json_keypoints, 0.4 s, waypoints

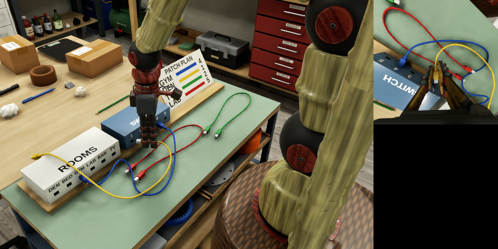R 489 -34 49, 2 1 -100, -60 80 0, 13. Base. Camera -49 496 670, 48 -64 -60, -79 -61 0
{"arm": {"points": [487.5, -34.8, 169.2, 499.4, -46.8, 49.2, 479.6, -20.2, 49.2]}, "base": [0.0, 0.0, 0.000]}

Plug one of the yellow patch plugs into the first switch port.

{"arm": {"points": [483.6, -14.6, 164.9, 489.1, -23.8, 45.0, 485.5, -4.1, 45.0]}}
